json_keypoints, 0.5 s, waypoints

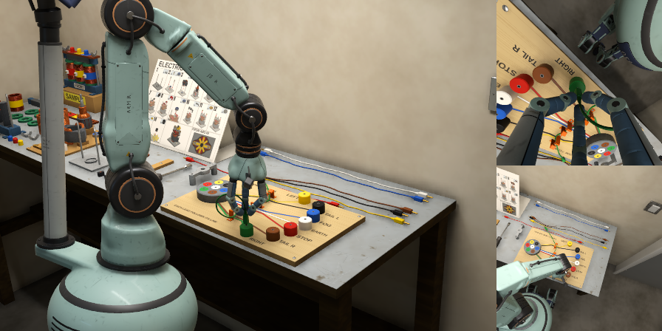R 196 -138 85, -1 10 -100, -12 99 10, 11, tips 0 -13 147, 12 7 147, -12 7 147. Base. Camera -943 -977 782, 75 54 -38, 57 -82 -5
{"arm": {"points": [197.1, -149.9, 204.9, 197.8, -153.8, 84.0, 194.0, -122.9, 87.0], "thumb": [0.0, -13.2, 146.6], "index": [11.8, 6.5, 147.0], "middle": [-12.1, 7.2, 146.8]}, "base": [0.0, 0.0, 0.000]}

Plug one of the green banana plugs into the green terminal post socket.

{"arm": {"points": [197.0, -149.9, 197.0, 197.1, -148.3, 76.6, 194.7, -128.6, 78.5], "thumb": [0.0, -5.3, 144.9], "index": [2.4, 1.0, 143.8], "middle": [-2.8, 1.4, 144.3]}}
